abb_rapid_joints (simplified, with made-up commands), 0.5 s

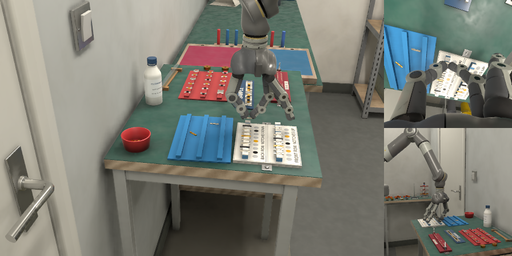R joints 12 44 -34 113 31 42 94, 435 -325 57, 0 0 -100, -100 -1 0, 1, tips 0 -14 176, 30 105 172, 0 10 178, -30 101 173. Torso joints 809. Base. Camera 636 616 536, -4 -87 -49, -100 5 -1
MoveAbsJ [12.5,43.9,-34.5,112.9,31.0,41.9,94.1], v10, fine, tool0;
g_MoveTo 0.9;
Set_thumb [0.0,-13.8,176.2];
Set_index [30.3,105.2,172.0];
Set_middle [0.0,10.5,178.4];
Set_ring [-30.3,100.8,173.2];
Set_torso [808.7];
Set_base [0.0,0.0,0.0];

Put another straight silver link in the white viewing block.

MoveAbsJ [12.6,44.9,-33.5,113.1,32.6,40.4,94.0], v30, fine, tool0;
g_MoveTo 0.0;
Set_thumb [0.0,-9.3,174.2];
Set_index [30.3,111.6,167.3];
Set_middle [0.0,3.3,175.1];
Set_base [-0.1,0.0,0.0];
